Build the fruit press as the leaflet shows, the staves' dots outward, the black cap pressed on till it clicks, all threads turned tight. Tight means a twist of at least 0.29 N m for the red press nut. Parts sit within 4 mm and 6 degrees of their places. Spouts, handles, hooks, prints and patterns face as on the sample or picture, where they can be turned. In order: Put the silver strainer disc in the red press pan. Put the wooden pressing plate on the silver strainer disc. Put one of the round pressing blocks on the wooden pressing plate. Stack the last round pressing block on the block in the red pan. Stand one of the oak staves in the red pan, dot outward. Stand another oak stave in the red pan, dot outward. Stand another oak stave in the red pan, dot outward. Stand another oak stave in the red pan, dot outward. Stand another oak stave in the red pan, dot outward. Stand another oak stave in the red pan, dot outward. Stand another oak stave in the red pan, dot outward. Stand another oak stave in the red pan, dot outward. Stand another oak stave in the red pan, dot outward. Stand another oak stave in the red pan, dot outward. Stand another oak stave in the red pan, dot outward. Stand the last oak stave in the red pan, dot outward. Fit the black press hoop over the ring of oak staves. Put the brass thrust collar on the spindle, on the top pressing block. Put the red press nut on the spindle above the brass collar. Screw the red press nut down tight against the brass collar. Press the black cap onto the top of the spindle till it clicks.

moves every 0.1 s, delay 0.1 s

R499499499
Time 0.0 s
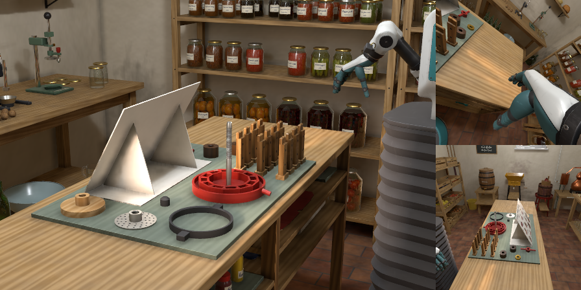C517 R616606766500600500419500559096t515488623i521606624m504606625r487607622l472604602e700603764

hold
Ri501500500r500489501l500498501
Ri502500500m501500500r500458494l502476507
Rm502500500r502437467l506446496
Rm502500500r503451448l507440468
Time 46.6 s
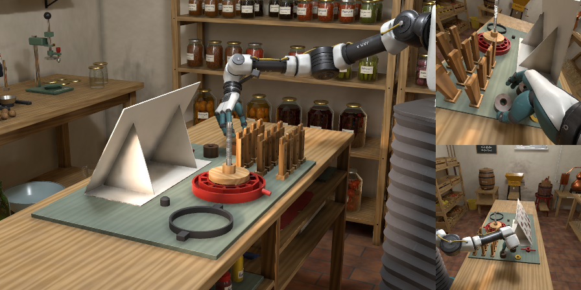C517 R517636743531592478442500419068t515506624i524588626m506588625r490540566l478539560e593581768

R501520499
R502521500
R502517499t500507500i500495500m500494500
R502512499t500513500i500489500m500488500
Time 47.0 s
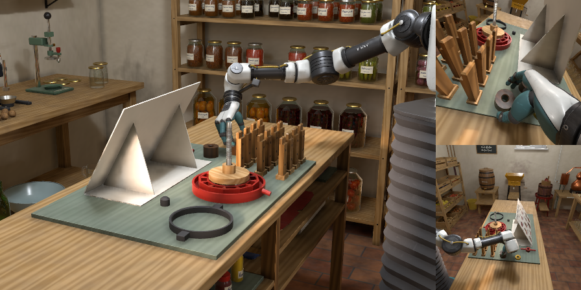C517 R517645743530593478441500419068t515506624i524588626m506588625r490540566l478539560e592584764

R502507498t500512500i500488500m500488500
Rt500504500i500495500m500495500
Rt500498500
Rt500506499i499497499m500497499r500500499l501500499
Rt501515498i499492499m500493499r500500497l501500497
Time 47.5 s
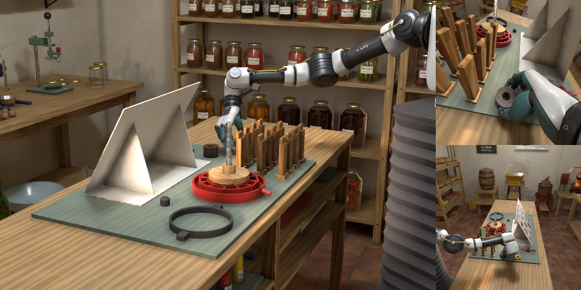C517 R517648743530593478441500419048t515515624i524578626m506577625r490540566l478539560e591586761

Rt501522496i499489498m500490497
R502497500t501520496r500500497l500500497
R502494499t501521496i499488498m500489497r500500497
R502488498501501500500r500500497l500500498
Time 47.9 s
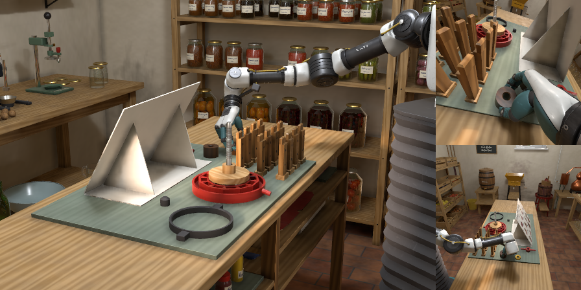C517 R517648743530593478441500419043t515518624i524576625m506575625r490540562l479540556e591586761

R501481495501503500500r500500497l501501498
R499472489500505501500r500501497l501501498
R496465480500508501500
R493461470500511500500t502522496r500501498l500500498
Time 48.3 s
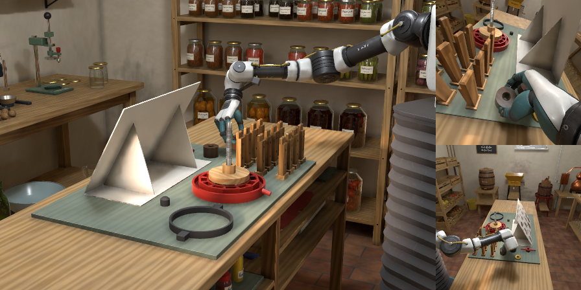C517 R516640740529593477437500422043t515517624i524576625m506575625r491540559l479541553e594583767

R491460462500514500500
R490461457499515500500
R490462454499515500500t502521496r499501499l500501499
R491464453499514500500t502520496i499490499m500491498
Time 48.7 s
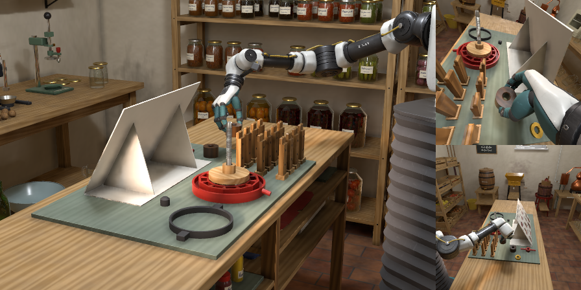C517 R512625725524593472424500435043t515518624i524576625m506575625r491541557l479541552e596579772

R492465452500514500500t502519496r499501499
R494465450500514500500t502518496r500502499
R497466449500514500500t502517496i499491498m499492498
R499468448500514500500t502516497
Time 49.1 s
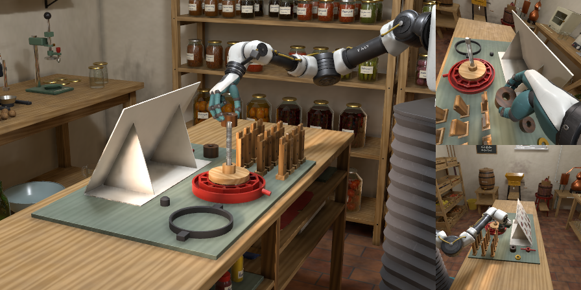C517 R509612706519593468413500450043t515517624i524576626m506575625r490543556l478542551e594585765

R500470447500514500500
R501471447500514501500t502520496i499490498m500490498
R502472447500514501500t502522496i499489499
R502475446500513500500i499489498
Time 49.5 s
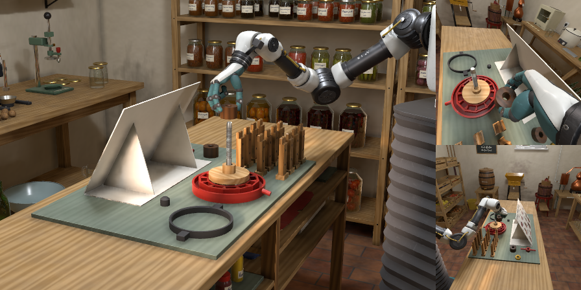C517 R508600685512593465405500468043t515517624i524576625m506575625r490543556l478542551e589596743

R502478445500513500500m500490497
R502484447500513500500t502520496i499489498
R502489452500512501500t502518497i499491499m500492498
R502494462501509501500t501517497
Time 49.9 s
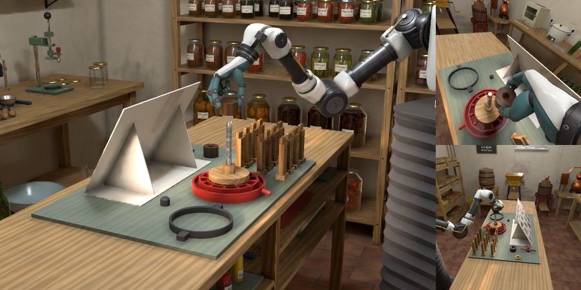C517 R508593664506593463401500485043t516517624i524576625m506575625r490543556l478542551e588599712

R501497476501506500500t501516497i500492499m500493498
R501499487500503500500t501515497
hold
Rt501514498i499493499
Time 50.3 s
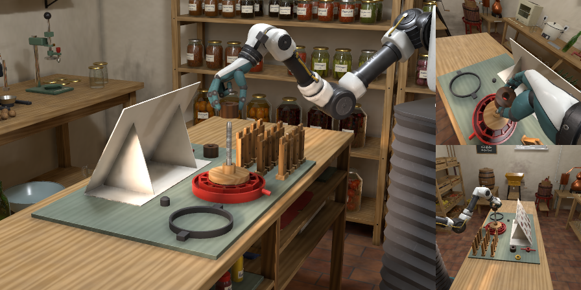C517 R508593655503593463400500493044t516517624i524576626m506575625r490543556l478542551e590598697

Rt501516497i499492498
Rt501517497m499492498
Rt501518497i499491499
R502500499t501521496i499490499m499491498
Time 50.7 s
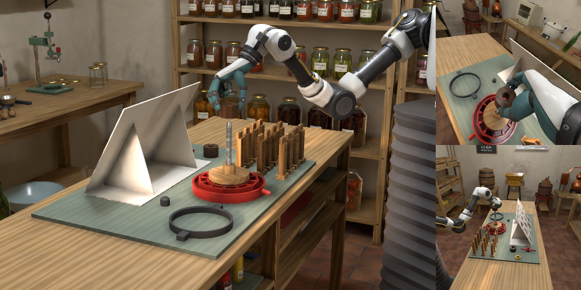C517 R508593655503593463400500493044t516517624i524576625m506575625r490543556l478542551e590598697

R502502500t502522495i499489498m500490497
R502506500t502521496i499489498
R501508501t501519496i499490498m500491497
R501511500
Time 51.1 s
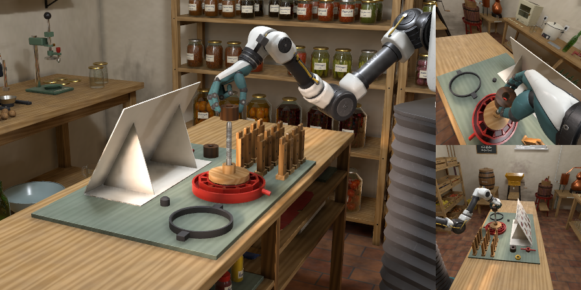C517 R508595655503593463400500493043t516517624i524576625m506575625r490543556l478542551e591599697

R501513500t501518497i499491499m500492498
R502518500
R502523500
R502530500t501517497
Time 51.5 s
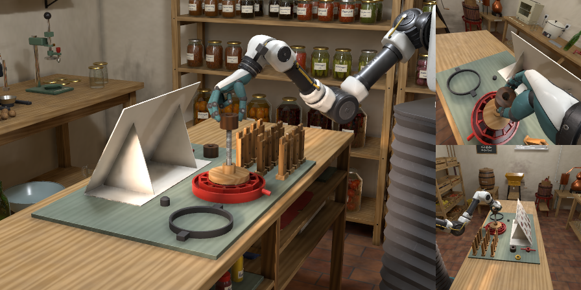C517 R508602655503593463400500493043t515517624i524576626m506575625r490543556l478542551e593602699

R502537500i499492498
R502542500t501516497m500493498
R501541499
R501533499t501518497i500491499m499492498
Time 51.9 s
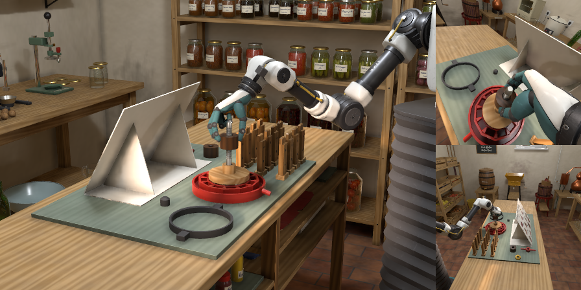C517 R508617655503593463400500493044t515517624i524576625m506575625r490543556l478542551e598607702

R501524500t502520496i499490499m499491498
R502514500
R502507500t501515497i499492499m500493498
R502502499t500505499i500497499m500498499
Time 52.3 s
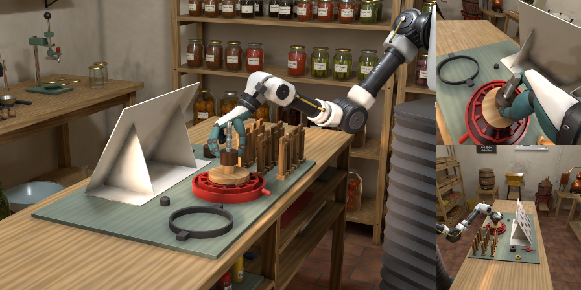C517 R508627655503593463400500493043t515517624i524576626m505575625r490543556l478542551e601611703

Rt500499500i501501500m500501500
R501499500t500497500i500503500m500503500
R501499500t500495500i500505500m500505500
Rt500492500i500508500m500509500r500498504l500500503
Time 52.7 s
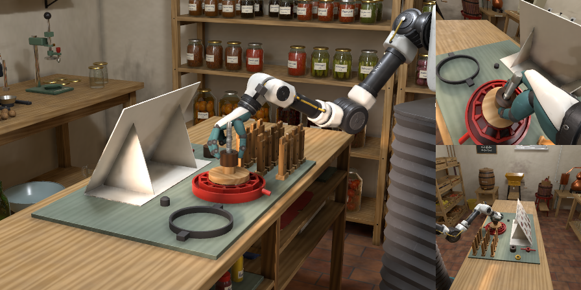C517 R508628655503593463400500493049t515514624i524578625m506577625r490543556l478542551e602611703

Rt500494500i500506500m500507500l500499503
Rt500497500r500498506l501498506
Rr500500504l500498504
R502495500t500501500m501500500r500500504l500500503
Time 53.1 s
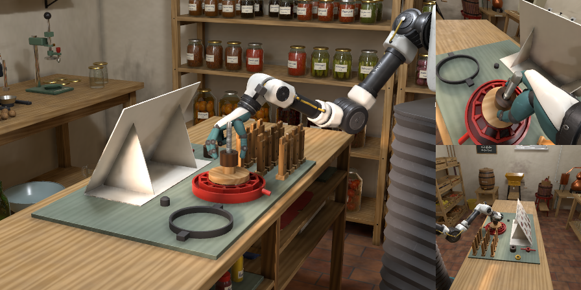C517 R508628655503593463400500493062t515508624i524585625m506585625r490541562l479540556e601611703

R502491501l500500502
R501479505r500500502
R500465510r500500502
R499457518t500496500i500503500m500503500l501500501
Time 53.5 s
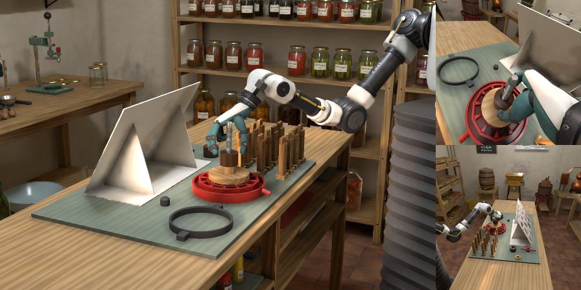C517 R508623656502593463400500493061t515509624i524585625m507585625r490541565l478539559e601610703

R498457528502498500500r500499501
R497469539503496500500t500497500
R494483549504494501500i500501500
R492499556504493500500
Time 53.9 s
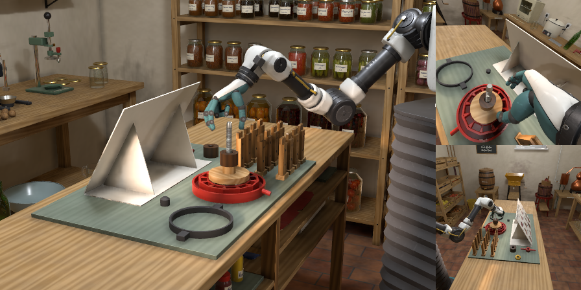C517 R506609668503594465401499489068t515506624i524588625m507588625r490540566l479539559e594606712

R492508559504493500500
R492513558503493501500
R494516557504493502500
R494518556504493502500
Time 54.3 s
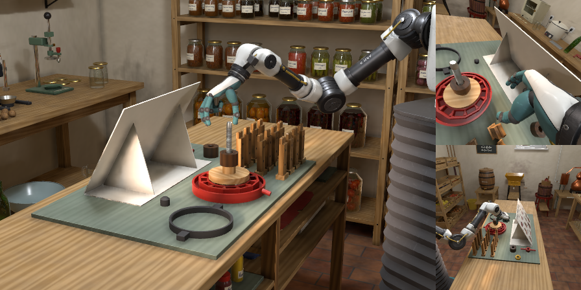C517 R502613692506595471402500480068t515505624i524588625m507588625r490540566l479539559e592602736

R495521556503494502500
R494523555503494501500
R493524555504494501500
R491524553504493501500
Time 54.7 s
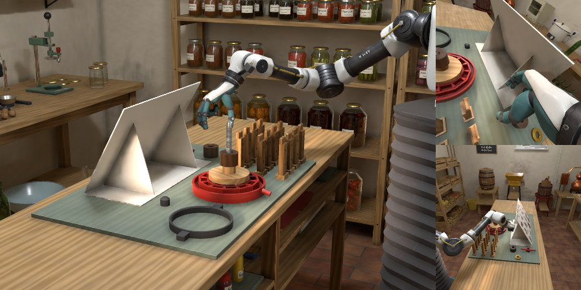C517 R500622715506597476404499471068t515505624i524588625m507588625r490540566l479539559e595594757

R490525549504492501500
R490522540503493501500
R493517527503495501500
R497510515502497501500
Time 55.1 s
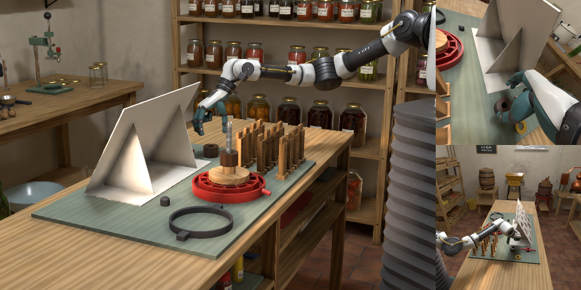C517 R495632733507598481408499462068t515505624i524588625m507588625r490540566l479539559e594589762

hold
hold
R502498499501500500500
hold
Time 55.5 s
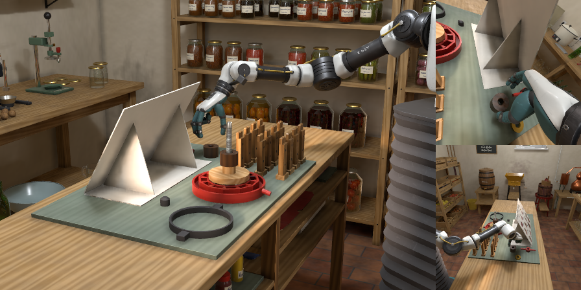C517 R495635736507598482408499460068t515505624i524588625m507588625r490540566l479539559e593589761

R501498499
hold
R501498500
R501502500
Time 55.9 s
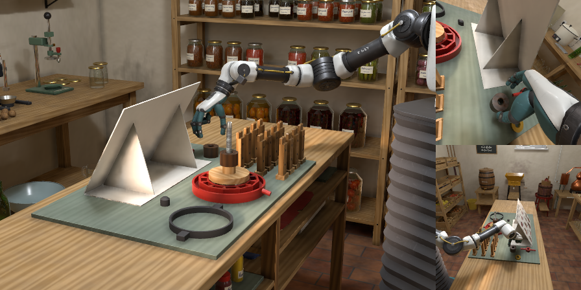C517 R495635736507598483408500460068t515505624i524588625m507588625r490540566l479539559e593589761

R501507499
R501515499
R501521499499499500500
R501522500
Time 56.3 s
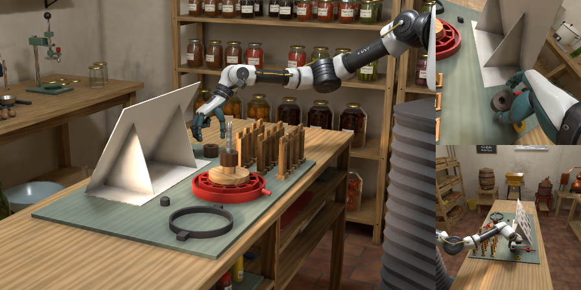C517 R494639736507598483409500460068t515505624i524588625m507588625r490540566l479539559e593590759

R501518499t500507500i500494500m500494500
R501511499t500513500i500488500m500488500
R502506499t500512500i500488500m500488500
R502502500t500503500i500499500m500499500
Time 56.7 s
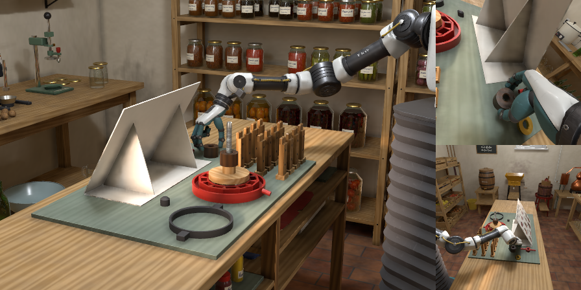C517 R494646736508598482409500459050t515514624i524579626m507579625r490540566l479539559e592592755

Rt500508499i499498499m500499499r500501498l500500498
Rt501516497i499494499m499495498r500500497
Rt501521496i499489499m499489498r500500497l500500497
Ri499489499r500500497
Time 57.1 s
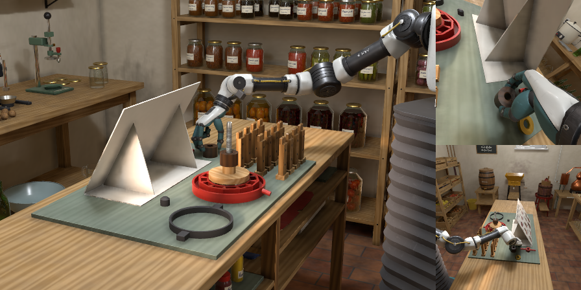C517 R494647736508598482409500459044t515519624i524577625m506578625r490540564l479540558e592593755

R502496499t501519496i499488498m500488498r500500497l501501498
R502494499t502520496r500500497l501501498
R502489498r500500497l500501498
R503483495500501500500i499490498l500500498
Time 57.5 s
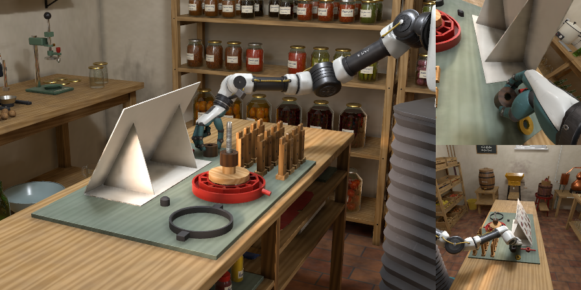C517 R494646736508598482409500459042t515519624i524576625m506576625r490540560l479540555e592592755

R504475489500502500500t501520496m500490498r500501497l500500498
R506469481500503500500t501519497i499491499m500491498l500501498
R508465472500504500500t501518497i499492499
R510464463500505500500t501516497m500492498r499501499l500501499
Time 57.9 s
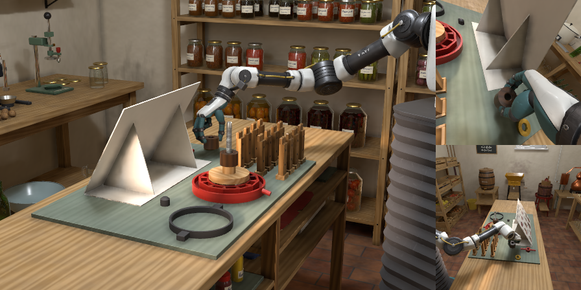C517 R495637731507598482408500462042t515519624i524576625m506576625r491541557l479541552e594592758

R511464457500506500500t501514497i499493499m500493498
R511465454500506500500t500512498i499494499m501494498r499501499l500500499
R510465454500505500500t500511498i499495499r500502499
R509466454500505499500t501513498i499494499
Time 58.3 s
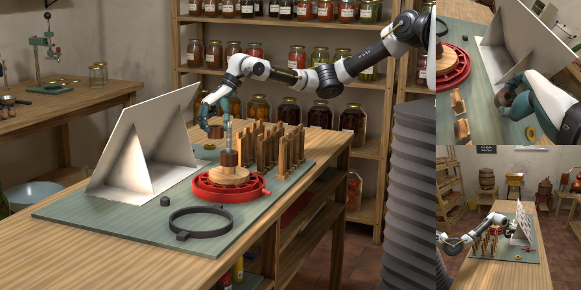C517 R499623714506598482405500469043t515518624i524576625m506576625r490542556l478542551e594594756

R509466455500505499500t501515497i498493499m500492498
R509466454500505500500t501518497i498492499m500491498
R510466454500505500500t501518496
R509466454500505500500i499491499
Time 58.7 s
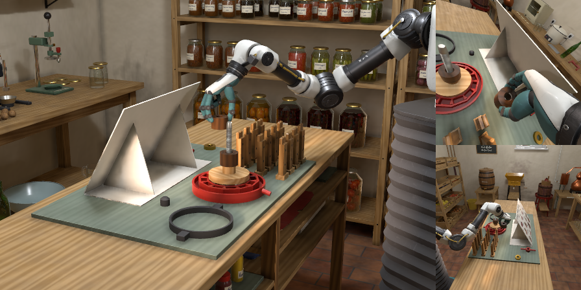C517 R502610696505598481403500476043t515519624i524576625m507576625r490543556l478542551e591599741

R509467454500505500500
R509468453500506500500t501517497
R509471452500506500500t501516497i499492499
R508474451500505500500t501515497m500492498
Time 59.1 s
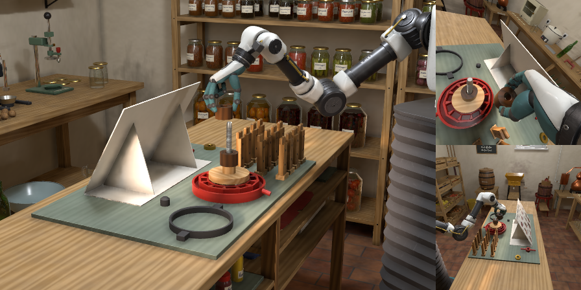C517 R505598677503598481401500484043t515519624i524576626m507577625r490543556l478542551e588600717

R507481453501505500500
R506486456500505500500t501514498i498493499
R506492465500504500500
R504496477
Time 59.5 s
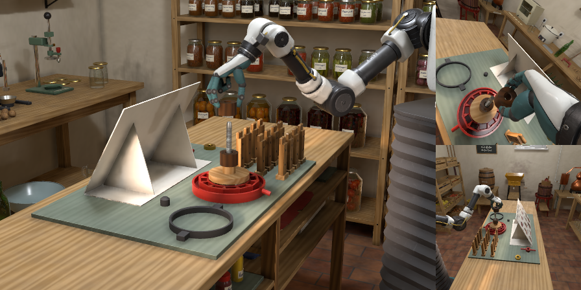C517 R508592659502598481400501491043t515518624i524576626m506576625r490543556l478542551e589595694

R503499487500501501500i499493499
R501499495500501501500
hold
hold
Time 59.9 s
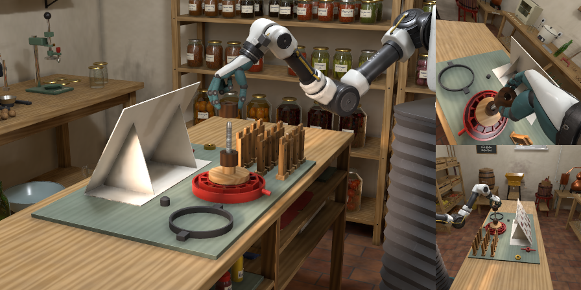C517 R508592654501598481400500493043t515518624i524576626m506576625r490543556l478542551e590594688

hold
R502499499
R503501499
R503504499
R503507499
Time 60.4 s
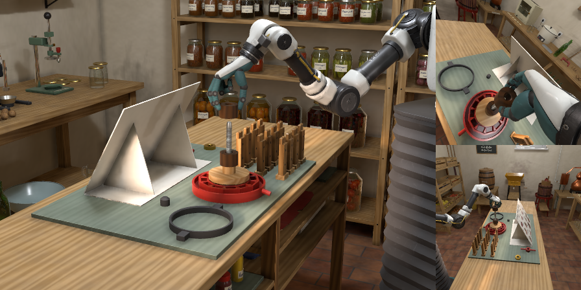C517 R508592654501598481400500493043t515518624i524576626m506576625r490543556l478542551e591594688

R503509499
R503510499
R502512499
R502515499
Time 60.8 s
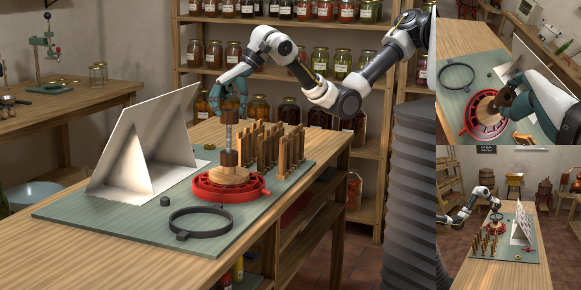C517 R509597654501598481400500493043t515518624i524576626m506576625r490543556l478542551e592596688

R502520500
R502525500
R501529500
R501530500
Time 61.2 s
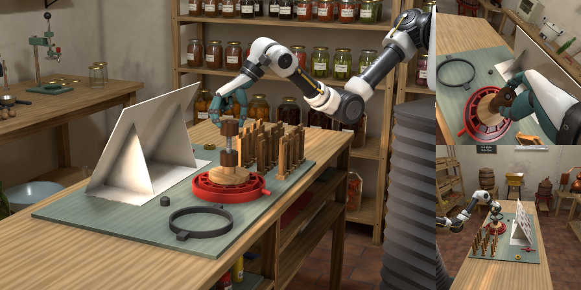C517 R509606654501598481400500493043t515518624i524576626m506576625r490543556l478542551e595600690

R502526500
R502519499
R502511499500500500500
R502505499t501510498i499495499m500495499
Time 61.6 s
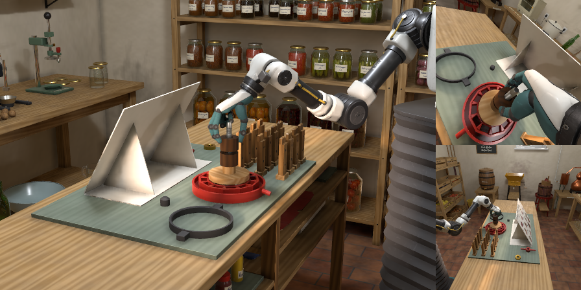C517 R509616654501598481400500493043t515518624i524576626m506576625r490543556l478542551e598605692

R501502500t500504500i500498500m500498500
R501500500t500499500i500501500m500501500
Rt500497500i500503500m500503500
R502499500t500495500i500505500m500505500
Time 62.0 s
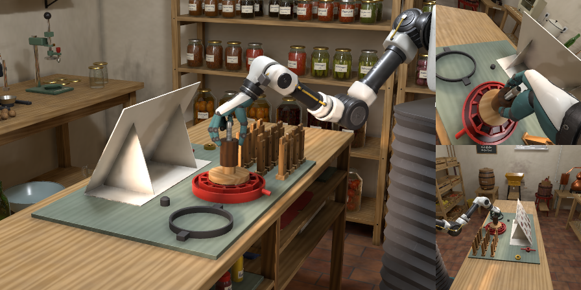C517 R509618654502598481400500493046t515517625i524577626m506578625r490543556l478542551e599605693

Rt500491500i500508500m500509500r500498504l500498504
Rt500493500m500505500r500499503l500499503
Rt500497500i500503500r500498506l501498506
Rr500499504l501499504
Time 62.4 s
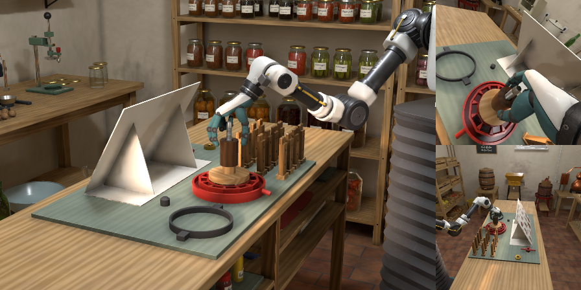C517 R509618654502598481400500493062t515509625i524585626m506585625r490542559l478540554e599606693

R502495500r500500504l500500503
R502491500r500500502l500500502
R501480500r500500502
R501466499r500500502
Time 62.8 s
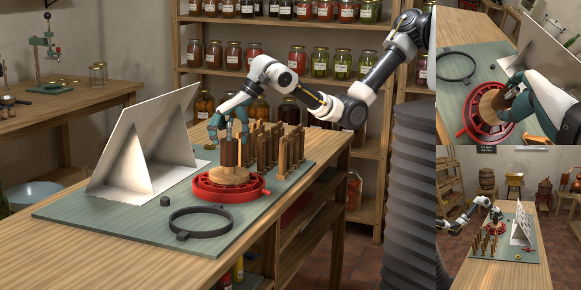C517 R509616654502598481400500493061t515509625i524585626m506585625r490541564l478539558e599605693

R505457502501502500500t500511500i500489500m500488500r500499502l501500501
R513458507502505500500
R524469514503509500500t500511500i500488500m500488500
R535486522505513500500t500510500i500487500m500488500
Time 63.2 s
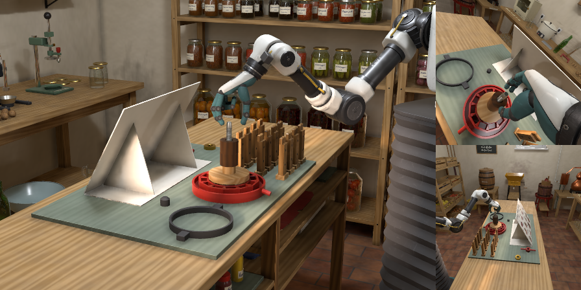C517 R511601656501598482400500497042t515518625i524575626m506574625r490540566l479539559e596601690

R543502528506515500500t500510500i500493500m500489500
R546513530506515499500t500509500i500493500m500495500
R547518530506515498500t500505500m500497500
R546521529506515498500t500503499i499496499m500498499
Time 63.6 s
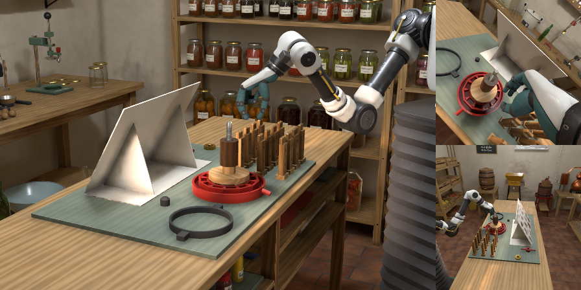C517 R527603667498599489401500517020t515529625i524564626m506563625r490540566l479539559e605608689

R544523529506515498500i500499500m500499500
R541525527506515498500t500501500
R534523522505513497500
R524518515504510498500
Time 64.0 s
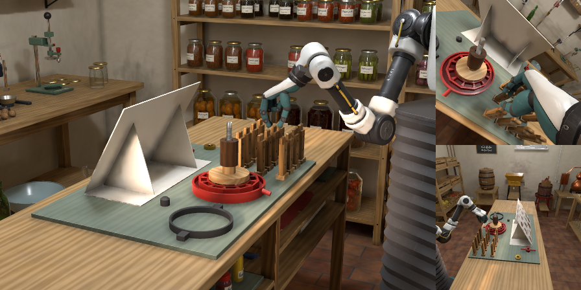C517 R544612678499600497407500537016t515531624i524563626m506562625r490540566l479539559e619618690

R514511509503506499500i500500499
R507505503502503499500
hold
hold
